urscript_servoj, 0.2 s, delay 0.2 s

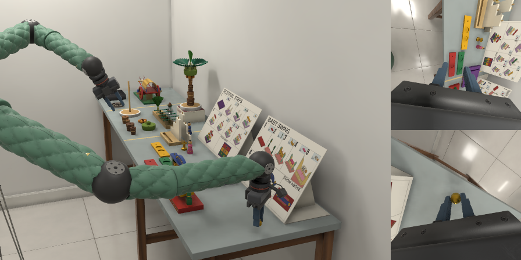R joints 61 43 -59 57 -113 86 59, 950 -546 48, 0 0 -100, -77 -64 0, 23. L joints 105 60 -113 131 -118 68 -24, 678 240 273, 47 -3 -88, 86 -21 47, 38. Torso joints 750. Base. Camera 209 -1742 867, 37 87 -33, 92 -39 0
servoj([1.0595, 0.7505, -1.0353, 0.9915, -1.9699, 1.4982, 1.0366]) # right
rq_move(201) # right
servoj([1.8395, 1.0460, -1.9647, 2.2906, -2.0673, 1.1883, -0.4229]) # left
rq_move(167) # left
set_torso([0.750])
set_base([0.000, 0.000, 0.0000])

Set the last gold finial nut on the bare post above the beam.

servoj([1.0946, 0.7988, -1.0465, 1.1935, -1.9398, 1.5920, 0.9378]) # right
rq_move(255) # right
servoj([1.8393, 1.0455, -1.9648, 2.2896, -2.0670, 1.1880, -0.4234]) # left
